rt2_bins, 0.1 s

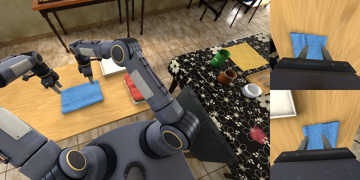R 535 101 75, -21 5 -98, -98 -2 21, 46. L 531 300 75, -21 -5 -98, 98 1 -21, 46. Base. Camera 36 -20 726, 45 -16 -88, -33 -94 0

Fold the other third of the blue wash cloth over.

0 132 128 126 128 124 129 148 131 128 126 128 124 129 148 128 128 128
